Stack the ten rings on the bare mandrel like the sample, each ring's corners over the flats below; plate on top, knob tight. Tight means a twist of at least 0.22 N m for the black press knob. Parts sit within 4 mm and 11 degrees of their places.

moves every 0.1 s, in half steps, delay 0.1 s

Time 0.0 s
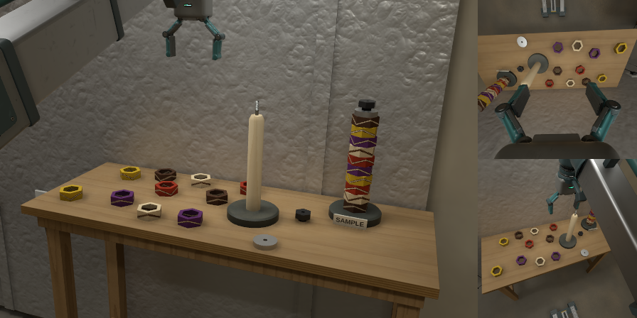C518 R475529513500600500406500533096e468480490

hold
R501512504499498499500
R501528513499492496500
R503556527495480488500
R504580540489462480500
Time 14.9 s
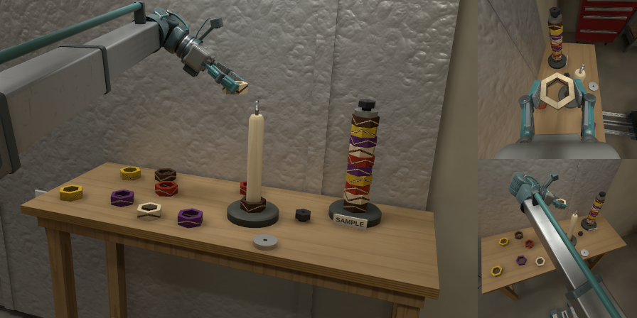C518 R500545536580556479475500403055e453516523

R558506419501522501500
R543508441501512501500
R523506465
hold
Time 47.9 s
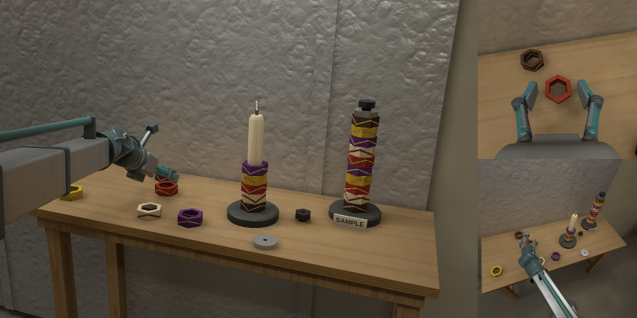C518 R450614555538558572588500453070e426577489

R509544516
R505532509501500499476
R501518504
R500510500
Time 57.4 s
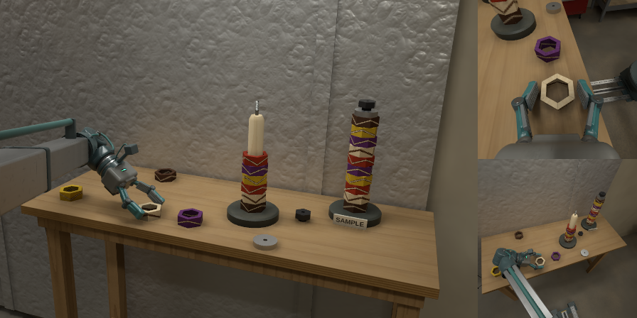C518 R447621518574557464456500410070e406584514

hold
hold
hold
hold
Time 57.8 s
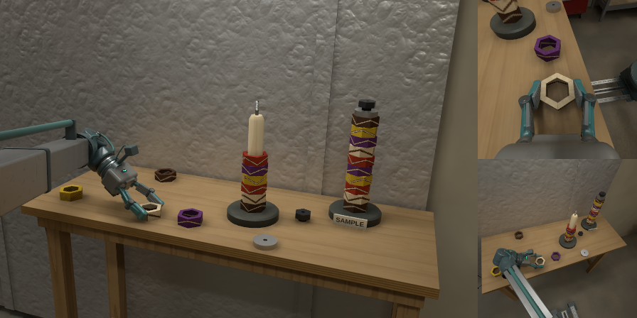C518 R447621518574557464456500410055e406584514

hold
hold
R500480500
R501456499
R510420499500496500500
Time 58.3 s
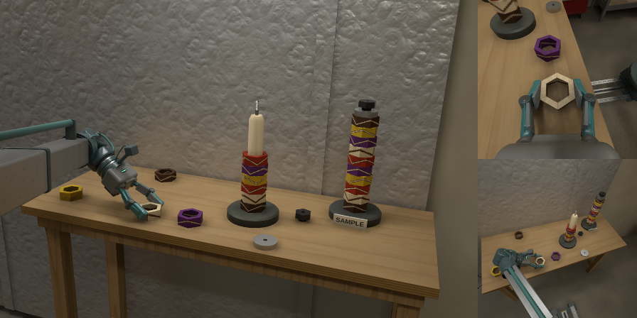C518 R447618518574557464456500410055e406582514

R520396501500492500500
R537382501499486499500
R549378503499482499500
R561378504500478497500
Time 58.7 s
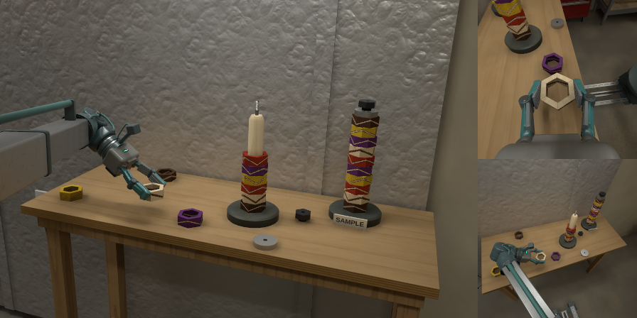C518 R452600518576557468462500408055e409565511

R564380504500476497500
R565380505499476496500
R566382504499476496500
R566382504499474496500
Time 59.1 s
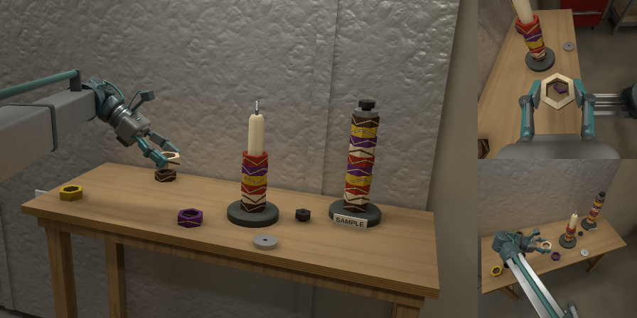C518 R463580519580556479475500403055e417548506

R566382504500474497500
R569384504500474497500
R575388504500474497500
R582392506500474497500
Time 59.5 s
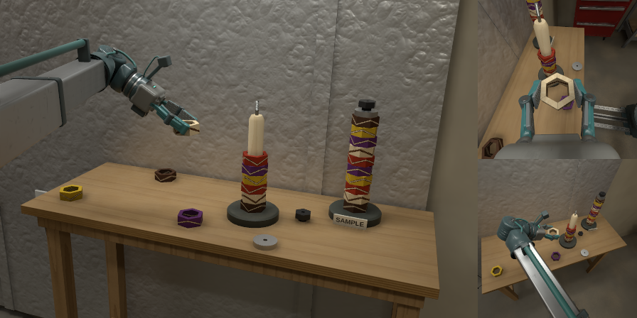C518 R473563519583555490488500401055e426531500

R590400506500472497500
R600420508500472500500
R611444509500472503500
R619472507500476506500
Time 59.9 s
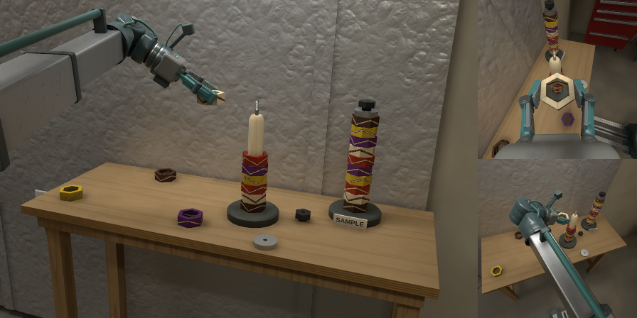C518 R491546521583555505506500400055e440518494

R619494507500480506500
R600506505500486503500
R575508504
R542506502
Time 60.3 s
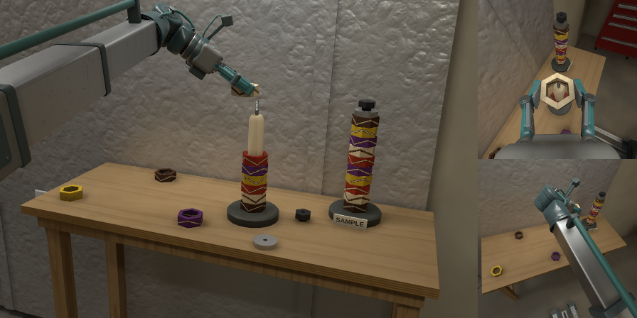C518 R509545522581557512515500401055e457517491

hold
hold
hold
R500520500
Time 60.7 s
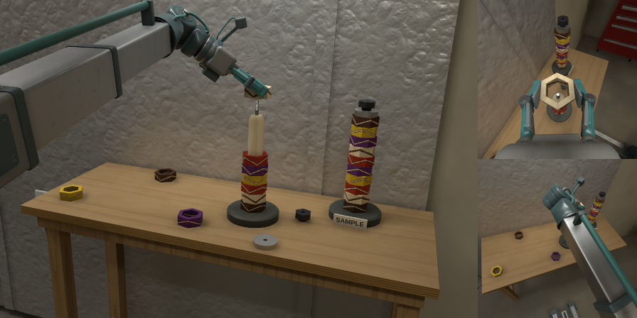C518 R511546522581557512515500401055e459517491

R500544500
R500568500
R500582500
R500596500
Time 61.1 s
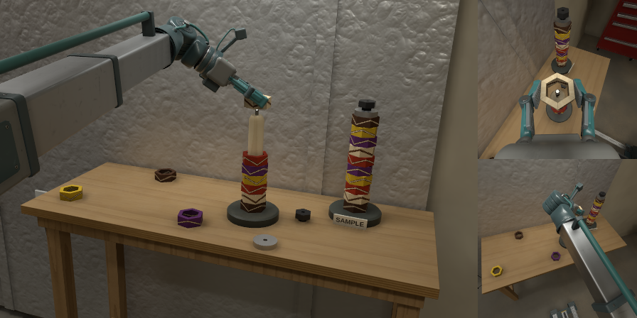C518 R511555522581557512515500401055e459525491

R500608500
R500610500
R500602500
R499580499
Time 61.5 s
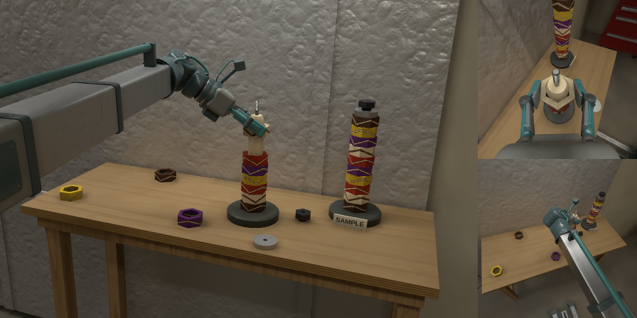C518 R511575522581557512515500401055e459541491

R499552499
R500526500
R500510500501500501515
hold
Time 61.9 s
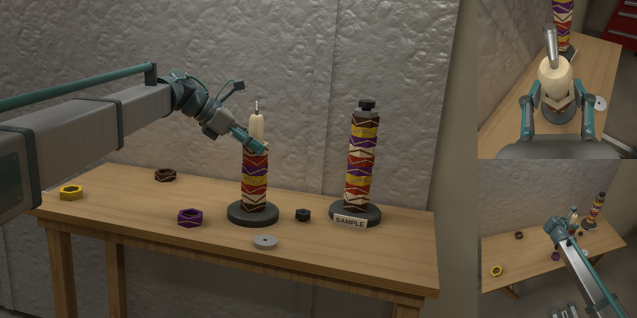C518 R511580522581557512515500401055e459547491

hold
hold
hold
hold
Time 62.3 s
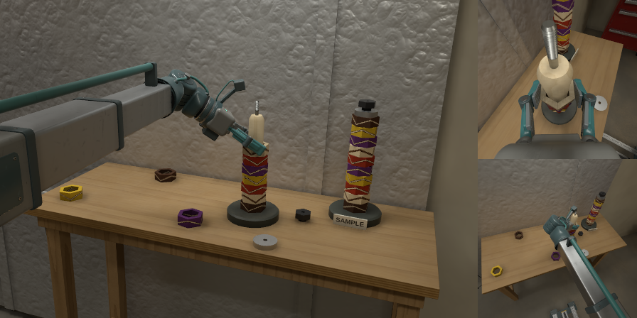C518 R511580522581557513515501401068e459547490

hold
hold
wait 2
R479500498
R455500493
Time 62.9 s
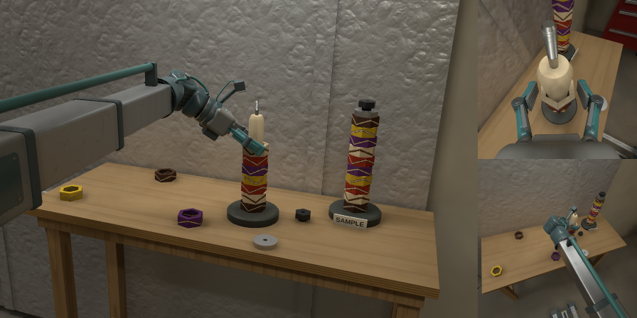C518 R510580522581557513515501401070e459547490

R420502487
R399508482499496499500
R391528473499490499500
R391548467499482501500
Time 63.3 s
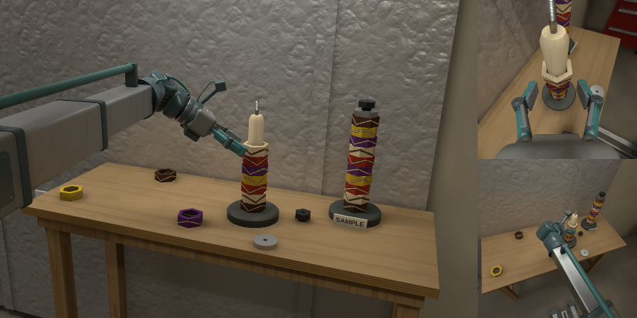C518 R496581519581557514517500401070e445548487

R397566462499478501500
R398574461501474501500
R401582461500472500500
R407584461500472500500
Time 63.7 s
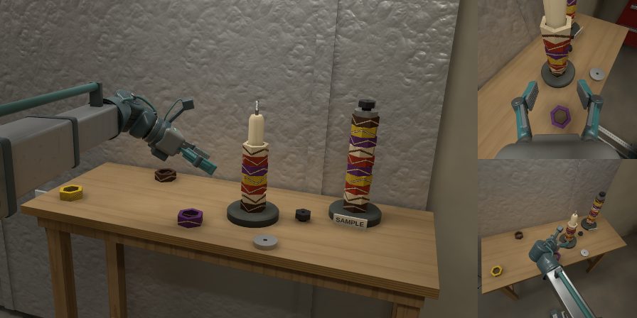C518 R478593513578557525531500405070e431559474

R425580469499476501500
R447574478500482500500
R475566491
R496558498501494501500
